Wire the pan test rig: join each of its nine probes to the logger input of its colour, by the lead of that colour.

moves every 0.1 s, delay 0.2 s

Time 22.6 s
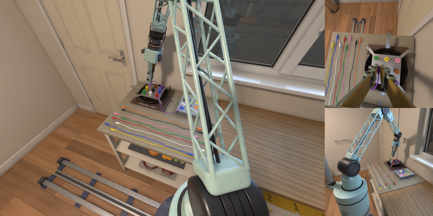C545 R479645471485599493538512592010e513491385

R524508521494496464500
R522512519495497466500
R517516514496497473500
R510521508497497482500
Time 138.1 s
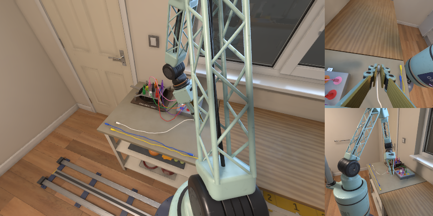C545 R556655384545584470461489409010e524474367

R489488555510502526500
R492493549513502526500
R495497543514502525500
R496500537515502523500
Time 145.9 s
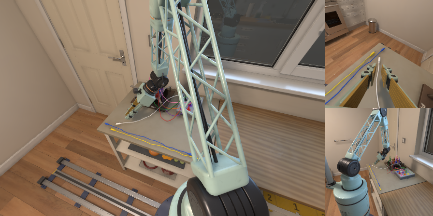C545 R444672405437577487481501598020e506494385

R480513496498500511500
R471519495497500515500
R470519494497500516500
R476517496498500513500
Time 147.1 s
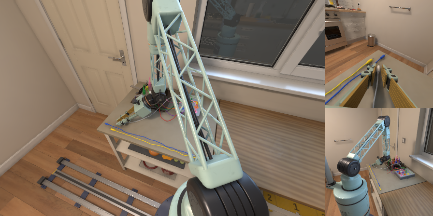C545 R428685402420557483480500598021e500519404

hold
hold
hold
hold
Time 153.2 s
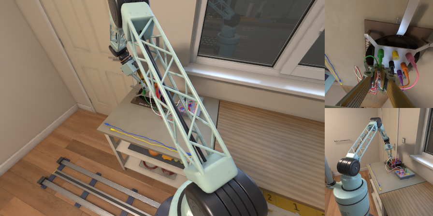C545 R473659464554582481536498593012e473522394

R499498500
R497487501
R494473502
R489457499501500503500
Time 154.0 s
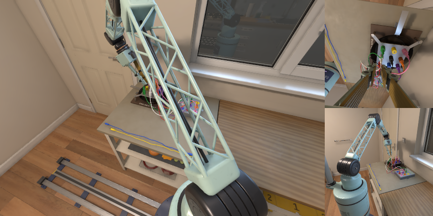C545 R467640462548586482536500593021e475512389

R476498461503503528500
R475503458503503530500
R475507457504503529500
R475511459505503526500
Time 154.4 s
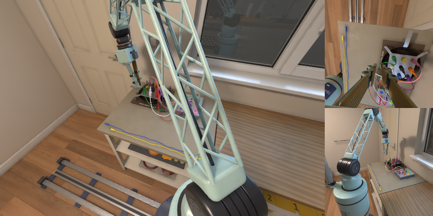C545 R458638447515598486537507593021e486490374

R477516461505502524500
R480517465505502519500
R483516471504502515500
R485515474504501513500
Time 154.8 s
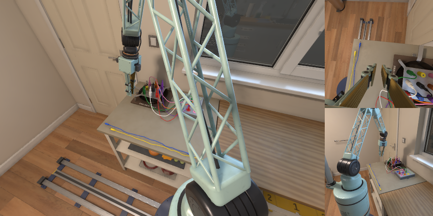C545 R447643430481598495536511593021e496475361

R488516478503501511500
R489514480503501509500
R489514482503501507500
R490513483503501506500
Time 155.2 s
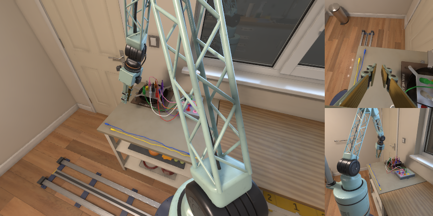C545 R441649419465594503536510593021e498472357

R491512484503500506500
R492511486502500506500
R492511486502501505500
R492512486503501505500
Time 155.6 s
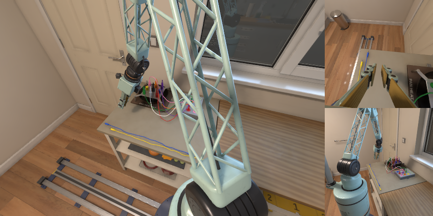C545 R436655412457590508536508593021e496473357

R491512485504500505500
R491513486504500505500
R490514485503501505500
R489515483503501505500
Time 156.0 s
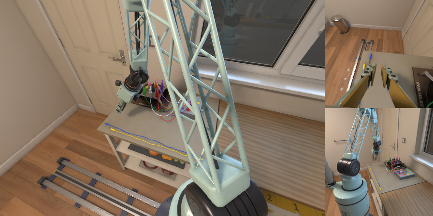C545 R432660406451586513536506593021e493475359

R487517481505501506500
R486519479506501506500
R487519480505501506500
R489516483504501505500
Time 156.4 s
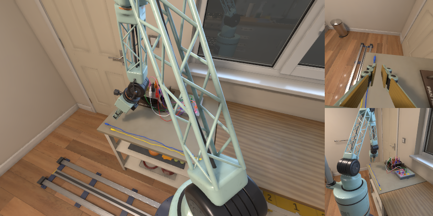C545 R427667398445581520538503593021e486481363

R494510491503500503500
hold
hold
hold
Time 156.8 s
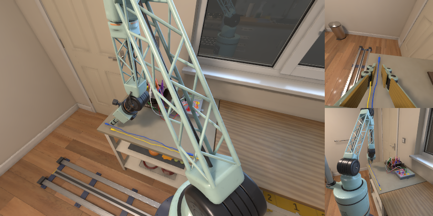C545 R424672392441577525539499592021e476489367

hold
hold
R491505503501500505500
R482511507503500510500
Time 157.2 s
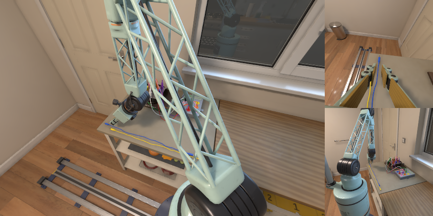C545 R424672393441577525538500592021e476489368

R475518511505499513500
R473518511506499515500
R477518509505500512500
R484516506504500509500
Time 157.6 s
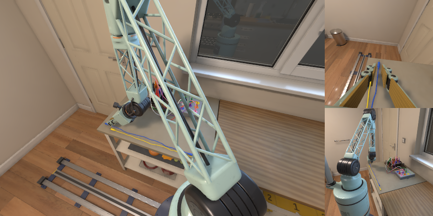C545 R415677396431567528537500593021e471500376

R489513503
R492513504501500503500
R495508501
hold
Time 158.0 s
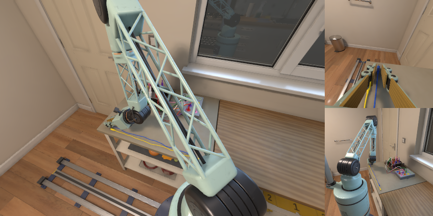C545 R409684398425558530537500593021e465516385

hold
R500500500500500500479
hold
hold
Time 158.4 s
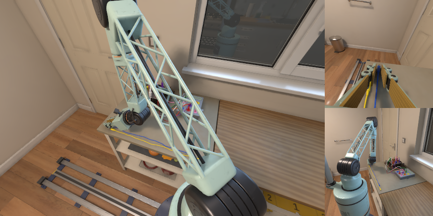C545 R408685399424558531537500593021e463520387

hold
hold
hold
hold
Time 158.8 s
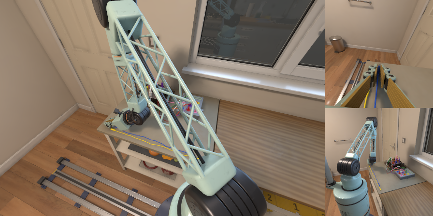C545 R408685399424558530537500593010e463520387

hold
R500489501499500497500
R500478502497500493500
R505470505495499490500
R510468510494499488500
R515467513494499489500
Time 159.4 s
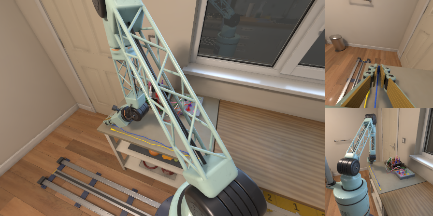C545 R408679399427562529537500593010e465512383

R522468517494499490500
R527471523494499491500
R529475524494498492500
R527479522495499494500
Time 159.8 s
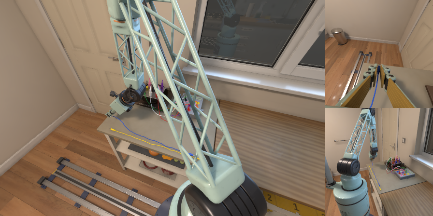C545 R416666406437574522536503593010e479489369

R524481520495499495500
R523481518496499495500
R522483518496499494500
R521483518496499494500
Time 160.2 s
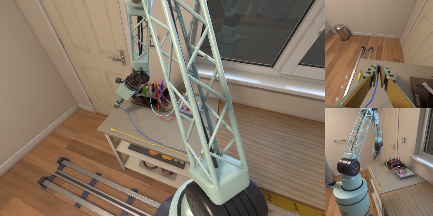C545 R427656415443581514534508594010e493479364

R521484518496499494500
R522484517495499495500
R522484517495499494500
R523485519496499493500
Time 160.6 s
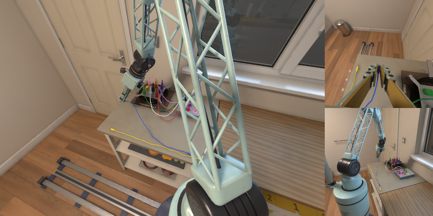C545 R437649423449586508533511594010e501474362

R523485520496499492500
R524485521495499491500
R527485523495499489500
R530485525495499486500
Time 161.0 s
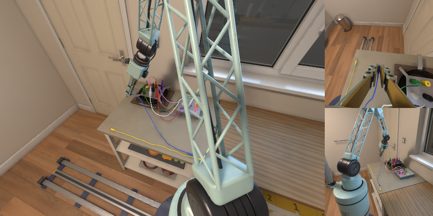C545 R447642431458591501533514593010e507472361

R532487527494499484500
R534489530494498480500
R536492533494498477500
R538495536495498472500
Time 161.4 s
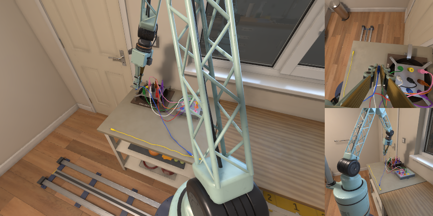C545 R461635443476597492535516592010e508474364

R539500538495497468500
R537504537495497466500
R535507534496497467500
R530512529496497470500
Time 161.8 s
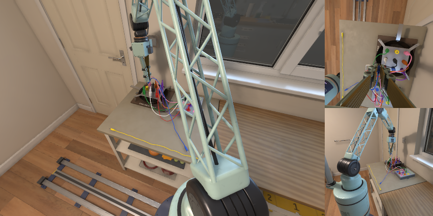C545 R478632459514598483537511592010e502486376

R523521522497497476500
R515529515498497483500
R507534506499497490500
R502535501
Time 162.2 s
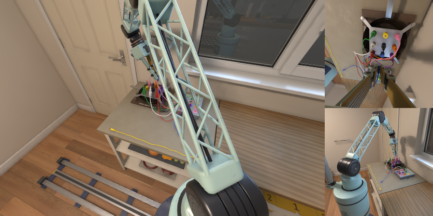C545 R490638471548585478537503593010e490507392

R500533498
R499524498
R499512498500500501500
R499503499
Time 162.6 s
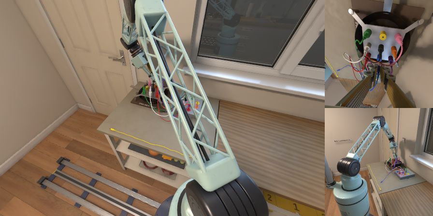C545 R492652472554581479536501593010e485519398

hold
hold
hold
R500503500
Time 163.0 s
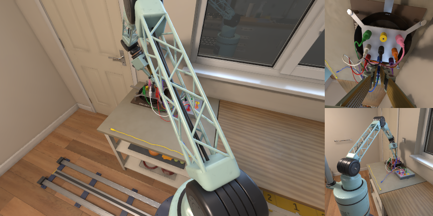C545 R491654472553582479536501593010e485520399

R499505500
R499506500
R500505500
R500505500
R500506500
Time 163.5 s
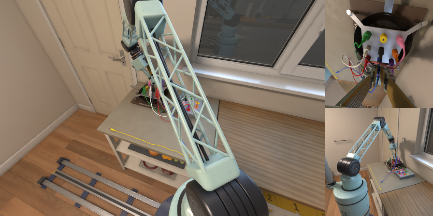C545 R491655472554582478536501593010e484521399

R500507500
R500509500
R500511500
R500512500
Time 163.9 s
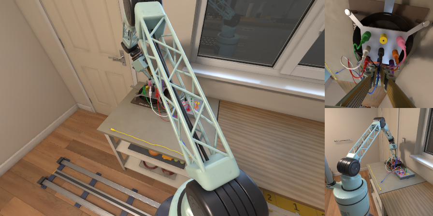C545 R491657472554582479536501593010e484522400

R500513500
R500514500
R500513500
R500509500
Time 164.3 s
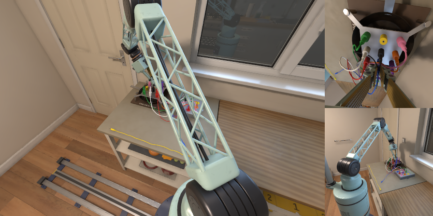C545 R491659472554581479535501594010e483524401

R500505500
R500500500
R500499500
hold
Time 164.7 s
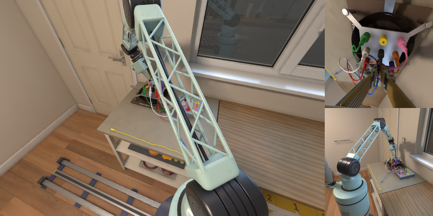C545 R491659472554581479535501594010e483524401

hold
R500499500500500499510
hold
hold
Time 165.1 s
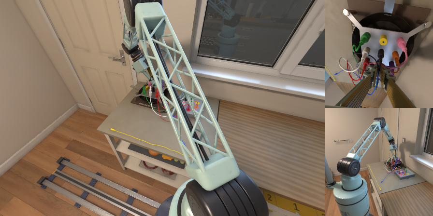C545 R491659472553582479535501593010e484523400

hold
R498494500
R496482501
R494467501499499500500
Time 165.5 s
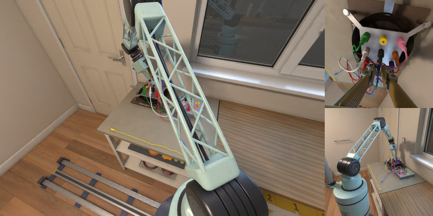C545 R491659472553582479535501594020e484523400

R492454500497498501500
R497454489492493504500
R507467472485484508500
R516481459480478511500
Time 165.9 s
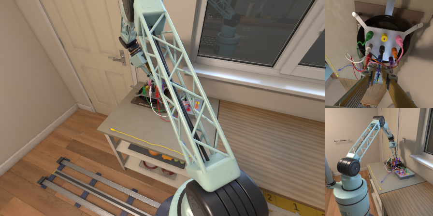C545 R489646472553582479534502594020e484517396

R520491454478477513500
R521497453477477514500
R522500453478477514500
R521503453478477515500
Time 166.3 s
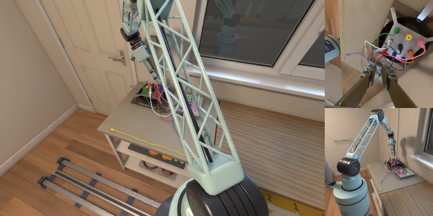C545 R494636457548584473503529596020e491502388

R521508453479477516500
R521513454479477517500
R521516453480477517500
R522520453481476518500
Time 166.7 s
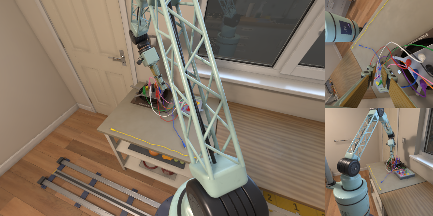C545 R503638437541584464461551577020e499492381

R521523453481477519500
R521525453482477519500
R521529454483477520500
R521530453483477521500
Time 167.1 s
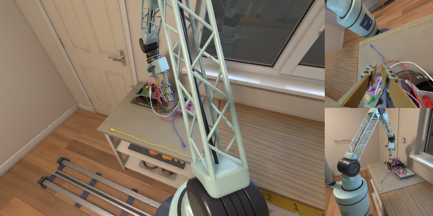C545 R512646417534583455425553541020e506488380

R521532454484478521500
R521533455486478521500
R520532456487480521500
R516528464489483518500
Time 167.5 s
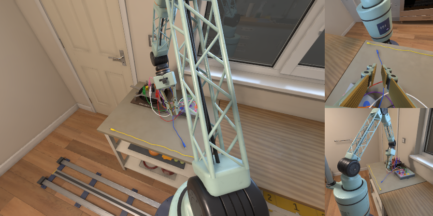C545 R521659396527580446405531500020e512490383

R512521474492488514500
R507512484496493508500
R504505494499497503500
R500501499
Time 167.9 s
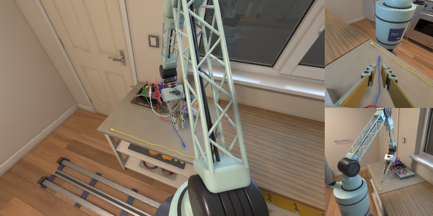C545 R528671381520577439404503472020e518496390

R499500501500500500500
R500500500
hold
R502503495497500499500
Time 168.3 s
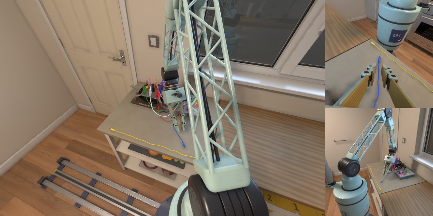C545 R529672379520577439405500469020e519496391

R504509486493500497500
R507516477488500496500
R509519471485500495500
R509519474486500495500
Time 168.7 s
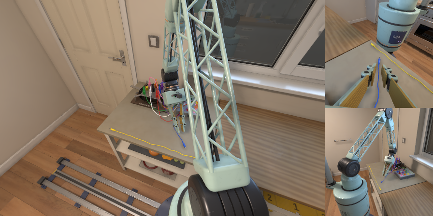C545 R530674376521573435405500469020e518500394

R506516481491500497500
R503513488496500499500
R502511491498500499500
R502509495
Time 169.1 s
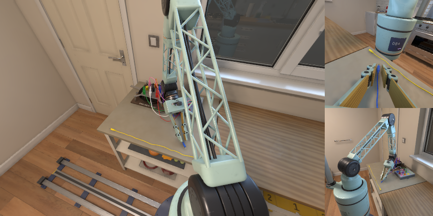C545 R533682366525559423405500469020e516517406

R501505498
hold
R500499500501500501480
hold
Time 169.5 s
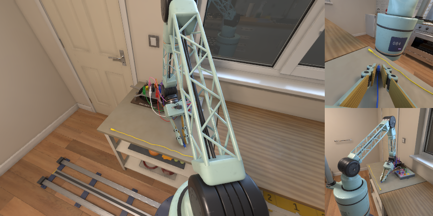C545 R534685363525557422405500470020e516521408

R500500500500500500500
hold
hold
hold
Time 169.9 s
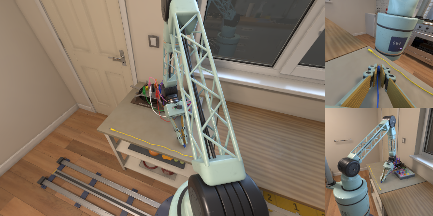C545 R534685363525557422405500470011e516521408

hold
R500489501503499505500
R501476502506498510500
R502468509509497516500
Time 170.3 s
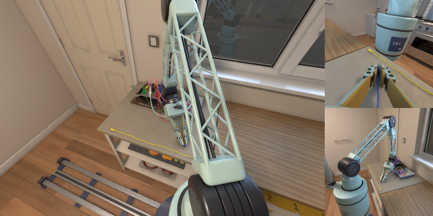C545 R534685363525557422405499469010e516521408

R502468517510497520500
R502469525509496523500
R502474535510495526500
R502478542512494528500
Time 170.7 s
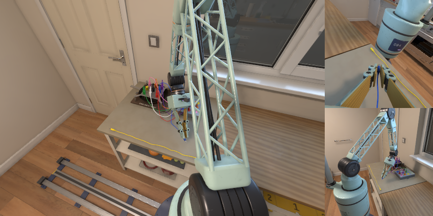C545 R534672369512572432409480463010e525500395

R502482542515493527500
R502484538518493525500
R502487535520493522500
R502490531521493520500
